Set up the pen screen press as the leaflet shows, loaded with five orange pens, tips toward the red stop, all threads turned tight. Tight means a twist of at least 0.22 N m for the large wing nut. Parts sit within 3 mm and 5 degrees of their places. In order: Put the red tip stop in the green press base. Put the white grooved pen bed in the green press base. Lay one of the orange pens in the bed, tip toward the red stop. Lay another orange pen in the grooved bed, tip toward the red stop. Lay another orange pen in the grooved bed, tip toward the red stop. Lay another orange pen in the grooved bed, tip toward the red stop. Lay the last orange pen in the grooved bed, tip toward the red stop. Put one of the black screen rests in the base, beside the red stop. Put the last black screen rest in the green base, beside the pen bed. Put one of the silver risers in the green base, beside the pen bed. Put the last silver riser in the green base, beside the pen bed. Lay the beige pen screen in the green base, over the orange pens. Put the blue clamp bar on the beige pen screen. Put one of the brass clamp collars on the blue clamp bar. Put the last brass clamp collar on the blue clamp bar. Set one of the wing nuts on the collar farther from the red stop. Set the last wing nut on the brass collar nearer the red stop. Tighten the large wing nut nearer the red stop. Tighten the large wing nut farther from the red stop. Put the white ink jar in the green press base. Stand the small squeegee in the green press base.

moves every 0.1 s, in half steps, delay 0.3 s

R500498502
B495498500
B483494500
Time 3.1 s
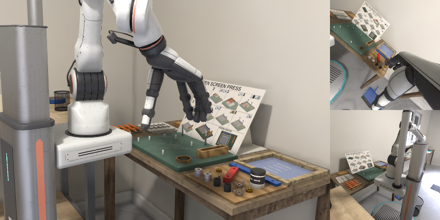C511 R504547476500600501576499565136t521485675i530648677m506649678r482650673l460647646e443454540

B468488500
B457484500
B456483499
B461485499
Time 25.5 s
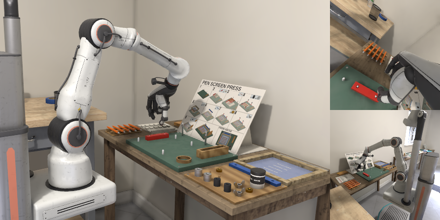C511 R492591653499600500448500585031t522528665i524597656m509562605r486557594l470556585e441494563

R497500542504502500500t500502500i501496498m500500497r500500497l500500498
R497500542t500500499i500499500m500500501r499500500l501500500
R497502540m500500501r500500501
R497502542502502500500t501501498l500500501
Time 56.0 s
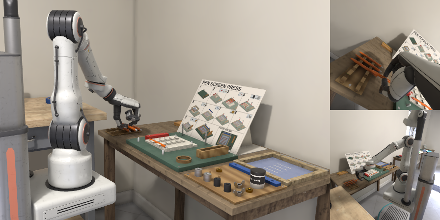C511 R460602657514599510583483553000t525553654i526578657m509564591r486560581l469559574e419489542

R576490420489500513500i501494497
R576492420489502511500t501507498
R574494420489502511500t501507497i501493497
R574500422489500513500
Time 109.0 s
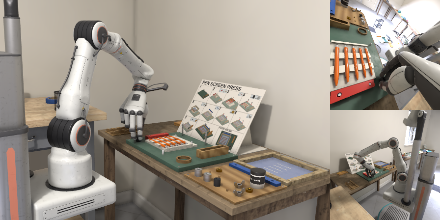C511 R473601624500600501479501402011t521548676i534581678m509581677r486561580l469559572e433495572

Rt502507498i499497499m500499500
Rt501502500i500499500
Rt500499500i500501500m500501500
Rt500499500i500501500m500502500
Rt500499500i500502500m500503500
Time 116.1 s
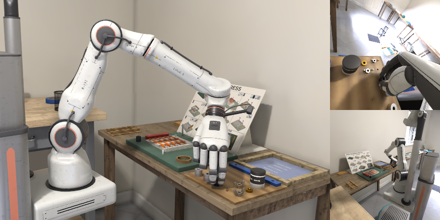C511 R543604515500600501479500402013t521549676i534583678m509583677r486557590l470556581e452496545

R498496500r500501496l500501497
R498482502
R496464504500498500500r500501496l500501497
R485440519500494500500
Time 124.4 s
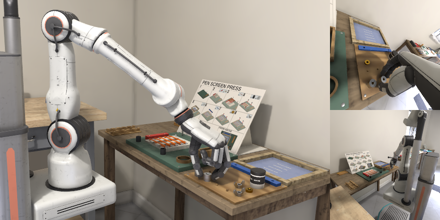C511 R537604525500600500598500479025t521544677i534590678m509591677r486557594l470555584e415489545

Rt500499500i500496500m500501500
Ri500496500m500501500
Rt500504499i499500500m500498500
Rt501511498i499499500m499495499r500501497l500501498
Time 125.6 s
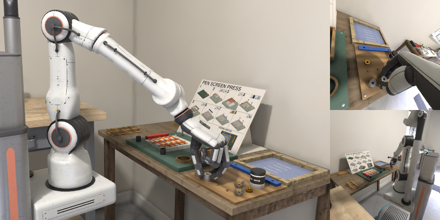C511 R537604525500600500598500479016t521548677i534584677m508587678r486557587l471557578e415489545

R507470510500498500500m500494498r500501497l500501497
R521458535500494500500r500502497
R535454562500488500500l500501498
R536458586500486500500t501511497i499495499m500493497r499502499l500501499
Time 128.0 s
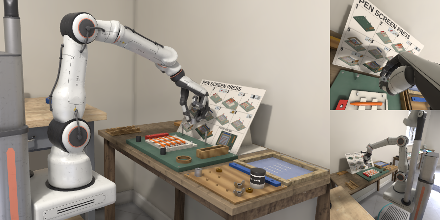C511 R532581631500600499597500523015t521548676i534584678m509587678r486561580l469560572e427490552

R477510538502496502500
R489506515
R496502502
hold
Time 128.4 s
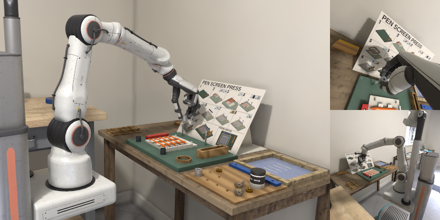C511 R523582651500600499596500529015t521548676i534584678m509587678r486561580l469560572e430491558

hold
hold
hold
R502498496
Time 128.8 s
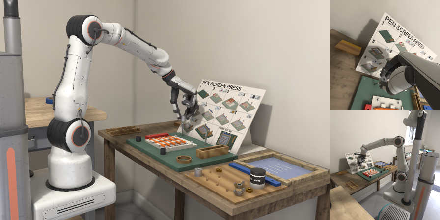C511 R522583652500600500595500530015t521548676i534584678m509587678r486561580l469560572e431491559

hold
hold
hold
R498504496
R496510496
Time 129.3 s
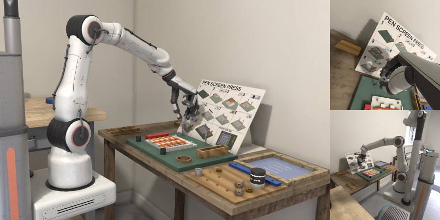C511 R523583652500600500595500530015t521548676i534584678m509587678r486561580l469560572e431491559

R496512496
R498514498
R500524498
R500536498
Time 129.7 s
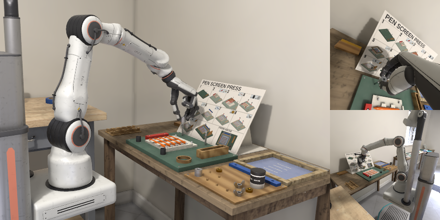C511 R522585651500600500595500530015t521548676i534584678m509587678r486561580l469560572e431491559

R500542498
R500540498
R500540496
R500538498t500511497m500492497
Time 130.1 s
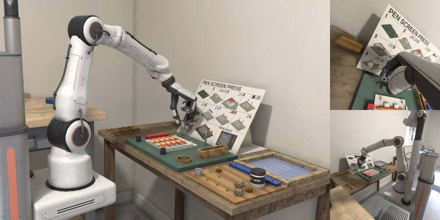C511 R522591651500600500595500530015t521548676i534584678m509587678r486561580l469560572e432492560

R500528498
R500512498
hold
hold
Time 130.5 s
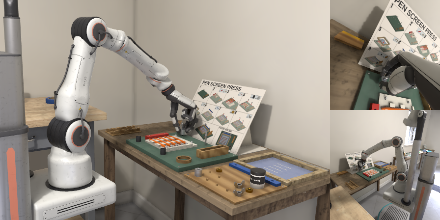C511 R522599651500600500595500530016t521548676i534584678m509587678r486561580l469560572e434493563

Rt500506498i499498499m500496498
Rt500499500i500499500m500499500
Ri500501500m500501500
Rt500499500i500502500m500502500
Rt500499500i500503500m500503500
Rt500498500i500503500m500503500
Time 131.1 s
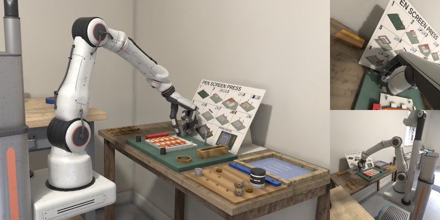C511 R522601651500600500595500530018t521547677i534584678m509587678r486561580l469560572e434493563

Rt500495500i500506500m500505500r500500504l501498504
Rm500502500r500499506l500498504
Rr501495507l501497508
Rr500498508l500499505
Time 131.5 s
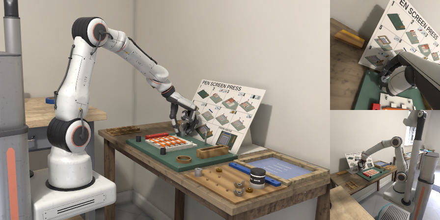C511 R522601651500600500595500530023t521545677i534587678m509590678r486561580l469559572e434493563

R498490498r500501505l500500505
R500476498r500501505l500500502
R505454488r500500503l501500502
R516434469l501500502
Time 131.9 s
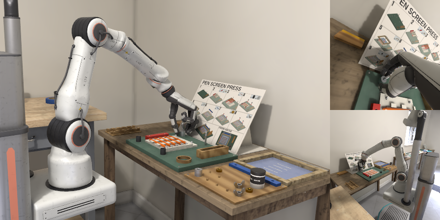C511 R522601651500600500595500530029t521541677i534592678m509592678r486557589l469556580e434493563

R526428448t501498500i500502500m500502500r500499502l501500502
R535444427
R535460411l500499501
R533474403t500499500l500499501
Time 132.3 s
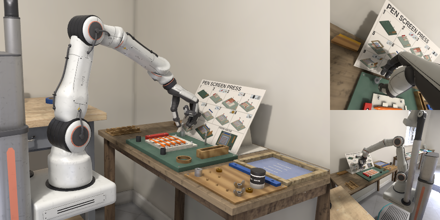C511 R525590647500600500595500530030t521541677i534592678m509592678r486558593l469557583e432492559

R528484398
R524490396
R520496398
R516500396
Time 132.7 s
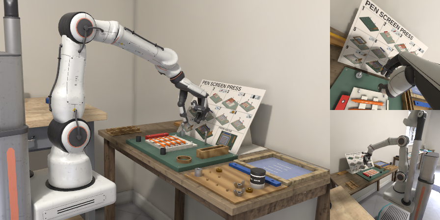C511 R532582628500600501595500530033t521539677i534594678m509594678r486557594l469556584e426490550

R512504395498500500500
R508506397
R504508395
R502510396
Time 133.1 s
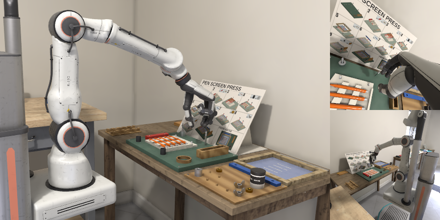C511 R536582608500600501595500530034t521539677i534594678m509594678r486557594l469556585e419489544

R498512396
R496516394
R492516398
R490516398
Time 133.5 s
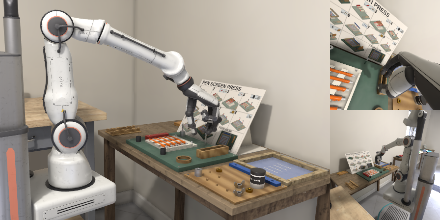C511 R537584583500600501595499531034t521539677i534594678m509594678r486557594l469556585e412490542

R488518399
R487520401
R483524401
R481526405
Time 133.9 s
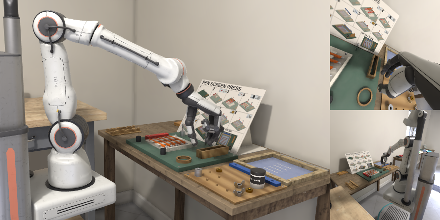C511 R535587561501600501595499530034t521539677i534594678m509594678r486557594l469556585e408490543

R482526421
R488522451
R492518475
hold
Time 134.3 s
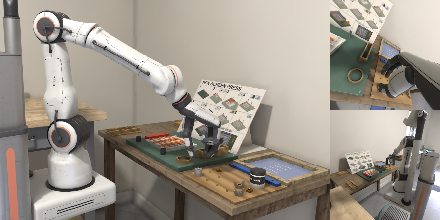C511 R532593540501600502595498530034t521539677i534594678m509594678r486557594l469556585e408490546

hold
hold
hold
hold
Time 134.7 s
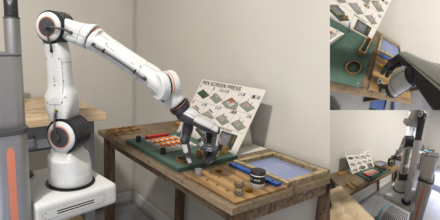C511 R530595535501600501595499530034t521539677i534594678m509594678r486557594l469556585e410490547

R500500502
hold
hold
hold
R500510502
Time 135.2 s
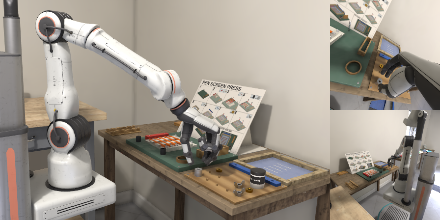C511 R530595535500600500595499530034t521539677i534594678m509594678r486557594l469556585e410490547

R500522502
R500534500
R500536500500498500500
R498526500
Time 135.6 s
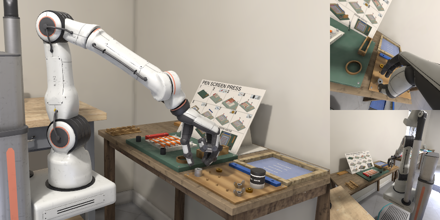C511 R530596535500600500595499530034t521539677i534594678m509594678r486557594l469556585e410490547

R498512500500500500500
hold
R500500500
Rt500503500i500498500m500496500
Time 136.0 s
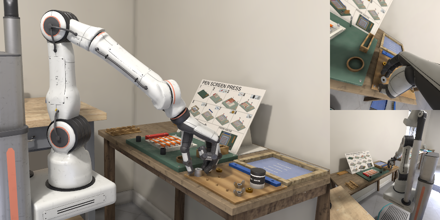C511 R530603535500600500595500531034t521539677i534594678m509594678r486557594l469556585e414489545

Rt500505500i500496500m500494500
Rt500505500i500496500
Rt500505500i500496500m500494500
Rt500504500i500496500m500494500
Rt500504500i500496500m500494500
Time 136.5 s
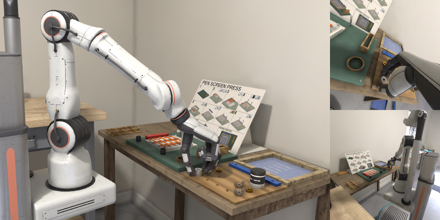C511 R530604535500600500595500531029t522541677i534592678m509591678r486557594l469556585e414489545

Rt500499500i500495500m500499499
Ri500495500
Ri500495500
Ri500495500
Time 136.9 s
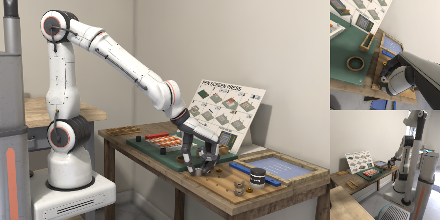C511 R530604535500600500595500531020t522545677i534587678m509585679r486557594l469556585e414489545

Rt500502500i499500500
Rt500507498i499499499m499497499r500500499l501500499
Rt500511497i499497498m499496498r500500496l501501496
Rt501512497i499495498m499494498
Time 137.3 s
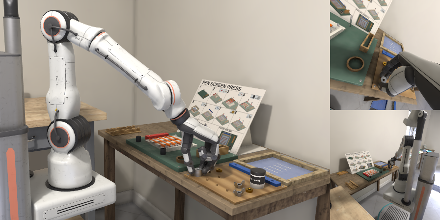C511 R530604535500600500595500531019t522543677i534582678m509586678r486557594l469556585e414489545

Rt501508498m500495498r500500496l501501496
Rr500500496l501501497
Rr500500496l501501497
Rt500508498r500501496l500501497
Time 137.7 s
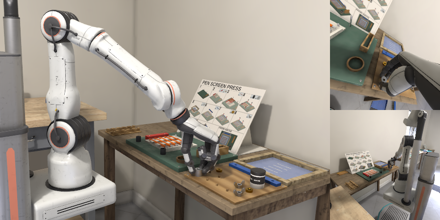C511 R530604535500600500595500531016t521546676i533582678m509585678r486557592l470556582e414489545

Rr500501496l500501497
R500498502
R500484504r499501496l500501497
R501468510
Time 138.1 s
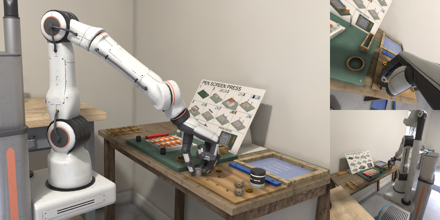C511 R530604535500600500595500531016t522546676i533582678m509585678r486557586l470558577e414489545

R507456538
R513452569i500496499r500502498l500501498
R517456591t501509498
R518460601t501510498i499495499m500494498l500500499
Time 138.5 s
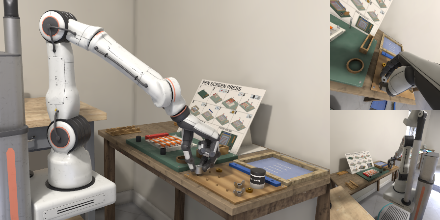C511 R530600536500600500595500531016t521546676i533582678m509585678r486558582l469559574e412490546

R518466603t501512497i499494498r499502499
R518470605
R520474607
R520476605
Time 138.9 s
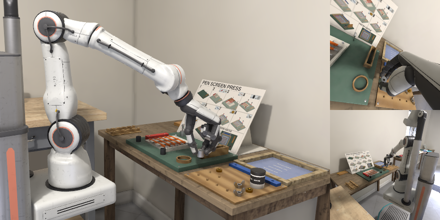C511 R534591554500600500595500531016t521546677i534582678m509585678r486560580l469560572e408490545

R518478605
R518482607
R518484607
R520486605
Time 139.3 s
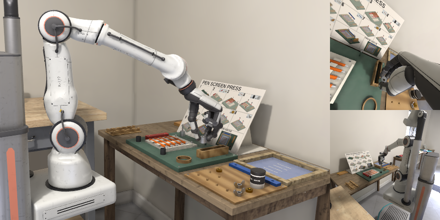C511 R538585577499600499595501531016t521546677i534581678m509585678r485561580l469559572e412490543

R520492603
R517498597
R511506569
R507512544
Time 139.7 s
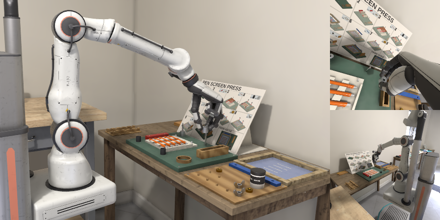C511 R542582597499600499595501531016t521546677i534581678m509585678r485561580l469559572e422489545

R503510516
R500502502t501507498i499497499m500495498
hold
hold
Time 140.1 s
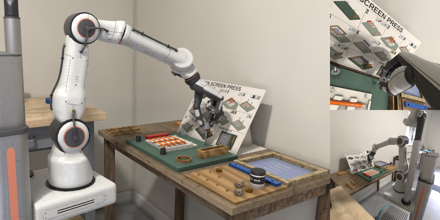C511 R545583616499600499595501531015t521546676i534581677m509585678r485561580l469559572e431490551

R500498498502500500500
hold
R500502498
R500510496
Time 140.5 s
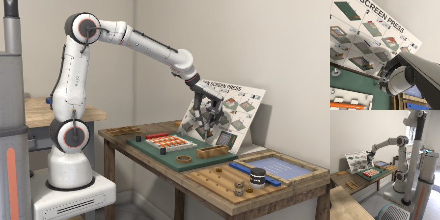C511 R546583617500600500595500531016t522546676i534581678m509585678r485561580l469559572e431490551

R500514496
R498514498
R498520498
R498532498
